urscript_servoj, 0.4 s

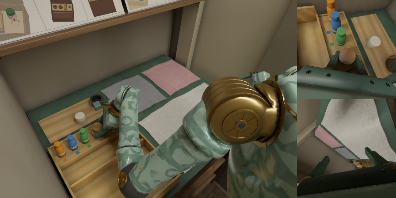R joints 27 3 -37 116 61 -103 -28, 432 63 971, 34 63 -70, -83 -15 -54, 110. L joints -10 32 26 108 44 -129 -47, 250 613 853, -18 59 -79, 96 29 0, 43. Torso joints 355. Base. Camera -212 377 1495, 72 6 -69, 12 -99 4
servoj([0.4785, 0.0447, -0.6535, 2.0196, 1.0726, -1.7910, -0.4849]) # right
rq_move(0) # right
servoj([-0.1823, 0.5550, 0.4534, 1.8770, 0.7691, -2.2538, -0.8153]) # left
rq_move(156) # left
set_torso([0.355])
set_base([0.000, 0.000, 0.0000])

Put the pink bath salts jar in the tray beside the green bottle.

servoj([-0.1872, 0.5624, 0.4765, 1.8503, 0.8062, -2.2142, -0.8462]) # left
rq_move(177) # left
set_base([0.000, 0.000, -0.0003])
